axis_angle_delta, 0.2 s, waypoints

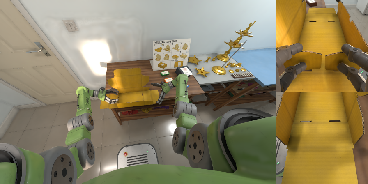R 542 -220 825, 1 77 -64, 100 -1 0, 126, tips 19 -101 127, 18 101 130, -18 101 130, -18 -102 129. L 550 113 839, -4 -91 -41, -100 5 0, 63, tips 19 40 147, 18 -40 146, -18 -35 146, -18 36 146. Base. Head -8 55. Camera 103 -11 1516, 57 -8 -82, -14 -99 0

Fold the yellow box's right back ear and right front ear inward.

right position: 0.0 0.7 -0.1; rotation: -0.01 0.29 -0.96 0.3; thumb: 0.0 0.3 0.2; index: 0.0 -0.3 0.1; middle: 0.0 -0.3 0.1; ring: 0.0 0.3 0.2
left position: -0.2 -0.1 -0.8; rotation: 0.10 0.99 0.12 1.3; gripper: 6.3; thumb: -0.1 0.0 0.0; index: 0.0 0.1 0.0; middle: 0.0 -0.3 0.1; ring: 0.0 0.2 0.0
